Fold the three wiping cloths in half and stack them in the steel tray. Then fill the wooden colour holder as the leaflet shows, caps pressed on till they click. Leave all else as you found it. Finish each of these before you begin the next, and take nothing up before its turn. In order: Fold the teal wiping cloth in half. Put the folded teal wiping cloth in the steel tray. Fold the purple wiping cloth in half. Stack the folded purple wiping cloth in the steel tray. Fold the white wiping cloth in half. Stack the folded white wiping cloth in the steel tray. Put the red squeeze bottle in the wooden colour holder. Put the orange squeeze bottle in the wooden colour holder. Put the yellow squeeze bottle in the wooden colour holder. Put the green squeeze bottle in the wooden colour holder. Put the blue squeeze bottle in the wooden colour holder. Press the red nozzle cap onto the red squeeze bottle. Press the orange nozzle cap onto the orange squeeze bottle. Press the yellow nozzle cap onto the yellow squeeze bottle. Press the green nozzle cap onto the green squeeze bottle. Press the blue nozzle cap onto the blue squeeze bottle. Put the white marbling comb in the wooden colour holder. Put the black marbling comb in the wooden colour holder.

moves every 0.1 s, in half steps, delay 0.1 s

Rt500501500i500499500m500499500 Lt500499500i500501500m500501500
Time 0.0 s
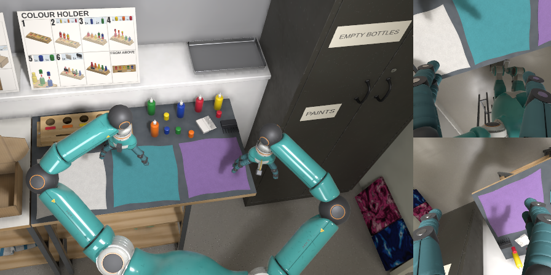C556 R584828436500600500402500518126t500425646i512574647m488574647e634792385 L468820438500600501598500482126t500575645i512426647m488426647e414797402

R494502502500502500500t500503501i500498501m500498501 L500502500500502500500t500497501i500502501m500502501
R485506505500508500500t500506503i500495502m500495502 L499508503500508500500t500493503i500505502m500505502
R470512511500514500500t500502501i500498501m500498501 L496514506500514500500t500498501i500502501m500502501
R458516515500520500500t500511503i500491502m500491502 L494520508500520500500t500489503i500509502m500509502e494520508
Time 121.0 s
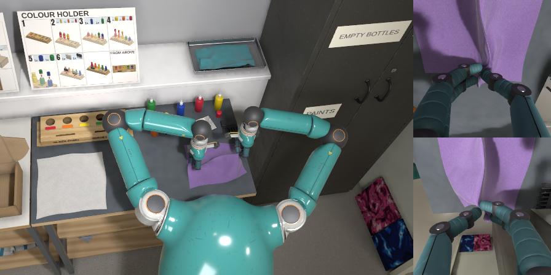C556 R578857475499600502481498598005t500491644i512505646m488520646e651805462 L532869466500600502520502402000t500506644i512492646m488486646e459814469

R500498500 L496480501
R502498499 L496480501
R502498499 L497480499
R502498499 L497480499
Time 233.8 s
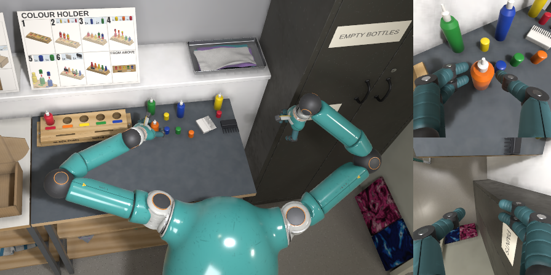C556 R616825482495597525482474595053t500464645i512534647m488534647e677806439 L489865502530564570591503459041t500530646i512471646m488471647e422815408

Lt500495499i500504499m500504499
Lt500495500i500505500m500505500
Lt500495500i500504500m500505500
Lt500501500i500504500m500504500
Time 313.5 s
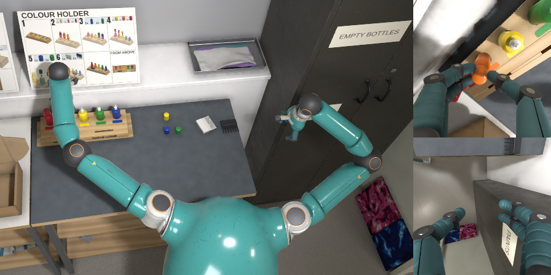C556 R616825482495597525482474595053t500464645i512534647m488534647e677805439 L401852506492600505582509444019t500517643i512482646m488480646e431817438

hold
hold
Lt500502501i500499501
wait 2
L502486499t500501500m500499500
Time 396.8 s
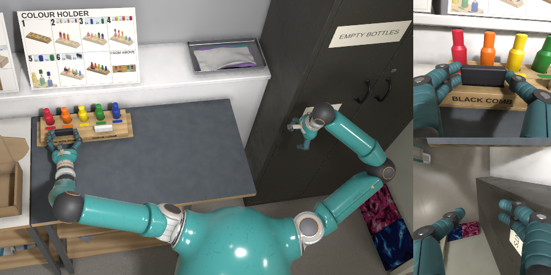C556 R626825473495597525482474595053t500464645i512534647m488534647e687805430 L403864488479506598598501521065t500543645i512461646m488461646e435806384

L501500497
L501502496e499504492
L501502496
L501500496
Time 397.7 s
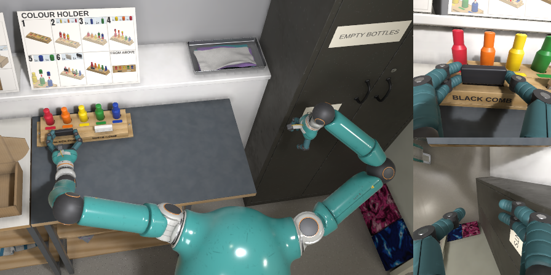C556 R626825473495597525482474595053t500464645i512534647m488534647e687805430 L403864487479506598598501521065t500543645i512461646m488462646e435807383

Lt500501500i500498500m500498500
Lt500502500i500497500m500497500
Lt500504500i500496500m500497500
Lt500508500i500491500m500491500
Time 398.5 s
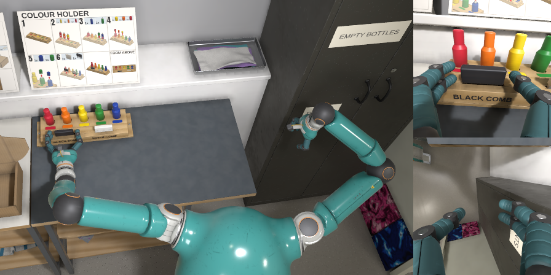C556 R626825473495597525482474595053t500464645i512534647m488534647e687805430 L403864487479506598598501521086t500552645i512450647m488450647e435807383

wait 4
L502490493t500502500i500498500m500498500
L504478486503500501500t500503500i500496500m500496500
L506462481504502505500t500504500i500495500m500496500
L507450478507504508500m500497500
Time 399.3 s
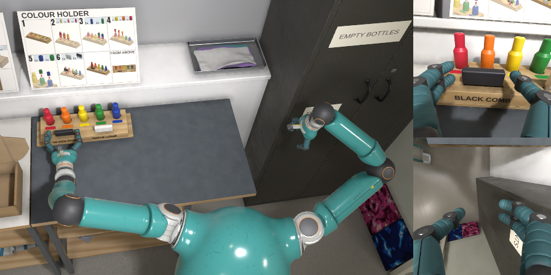C556 R626825473495597525482474595053t500464645i512534647m488534647e687805430 L404861485479505598598501521089t500554646i512448647m488448647e436805381

L514440480510506511500t500504500i500495500m500496500
L523438486513510514500i500497500
L536448494514516516500t500504500i500496500m500496500
L548458504514520516500m500497500e502500487
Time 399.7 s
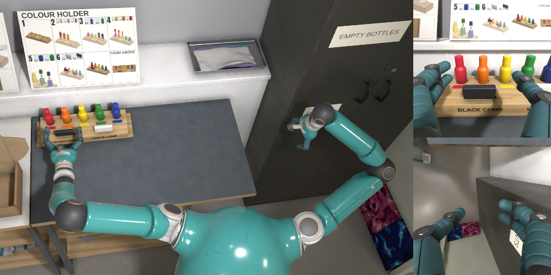C556 R626825473495597525482474595053t500464645i512534647m488534647e687805430 L407849481484497599598509517098t500558646i512443647m488443647e439801375

L553464507514522516500t500503500i500497500m500497500
L555468506514524516500t500503500i500497500m500497500
L554470504513524519500
L554474502511524519500m500498500
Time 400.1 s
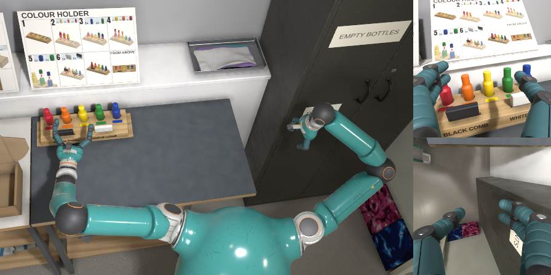C556 R626825473495597525482474595053t500464645i512534647m488534647e687805430 L419840482501486599598520502105t500562646i512439647m488440647e439800373

L550480497510522518500t500501500
L549486495509522520500
L551490495507524521500
L550492493507524521500i500499500m500499500
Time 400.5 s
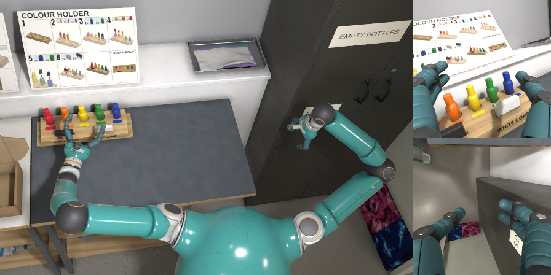C556 R626825473495597525482474595053t500464645i512534647m488534647e687805430 L431836482520480596593535488108t500564646i512438647m488438647e440800374

L549492494507522521500
L549490494507522521500e500502500
L549490494507522521500
L548490492507522521500t500501500i500499500
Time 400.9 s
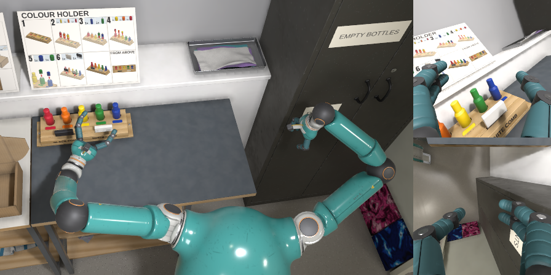C556 R626825473495597525482474595053t500464645i512534647m488534647e687805430 L442834480540480590583550475109t500564646i512438647m488437647e440799374

L550490491507522521500
L550490493508524523500
L549490494507524521500
L549490494507522521500m500499500
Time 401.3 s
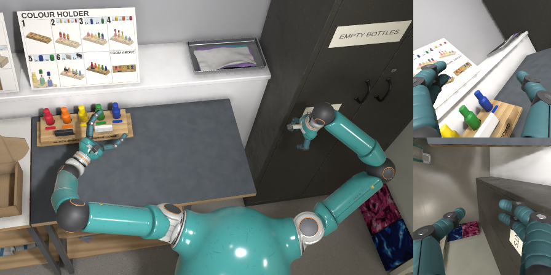C556 R626825473495597525482474595053t500464645i512534647m488534647e687805430 L454832478557484580568565465111t500565645i512437647m488437647e440799375

L545490495507520519500
L539492495505516515500
L528494496504512511500
L518496498503510508500
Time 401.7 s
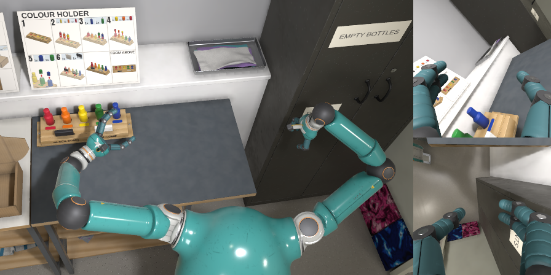C556 R626825473495597525482474595053t500464645i512534647m488534647e687805430 L464830477570489570552575459111t500565645i512437647m488436647e441798376

L510498499502506506500
hold
hold
hold
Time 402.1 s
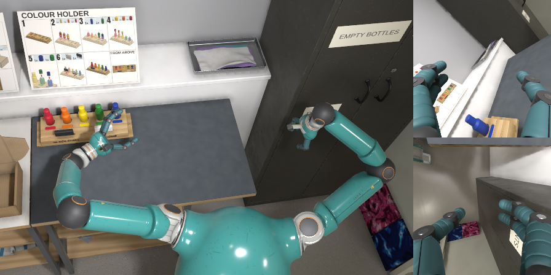C556 R626825473495597525482474595053t500464645i512534647m488534647e687805430 L467830476574492567547578458111t500565645i512437647m488436647e441797376

hold
hold
hold
hold
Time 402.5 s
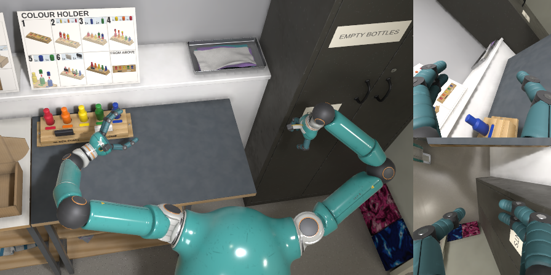C556 R626825473495597525482474595053t500464645i512534647m488534647e687805430 L467830476574492567547578458111t500565645i512437647m488436647e441797376

hold
hold
hold
hold
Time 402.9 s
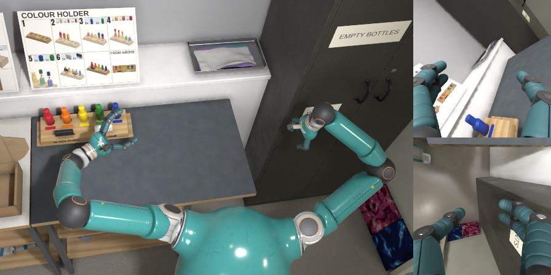C556 R626825473495597525482474595053t500464645i512534647m488534647e687805430 L467830476574492567547578458111t500565645i512437647m488436647e441797376

done
